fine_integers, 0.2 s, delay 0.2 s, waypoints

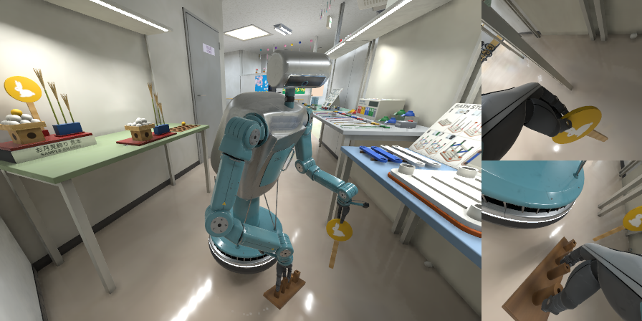R 342 -178 263, 14 -42 -90, -4 90 -43, 78, tips 15 4 125, 21 97 127, 5 96 126. L 458 274 366, 7 -22 -97, 27 -93 23, 4, tips 16 -38 124, 22 -57 126, 4 -58 125. Base. Camera 545 -674 1036, -61 71 -37, 76 65 -1
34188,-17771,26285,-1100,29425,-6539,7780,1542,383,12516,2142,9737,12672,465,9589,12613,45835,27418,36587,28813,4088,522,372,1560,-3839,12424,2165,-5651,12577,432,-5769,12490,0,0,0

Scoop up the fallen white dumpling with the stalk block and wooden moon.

34159,-17721,26341,-1017,29281,-6419,6308,1570,1894,12513,2019,9236,12774,548,8521,12505,51164,31958,33587,26114,8000,2421,0,1842,-5842,11620,2014,-4164,11978,458,-5009,12125,-16,45,3
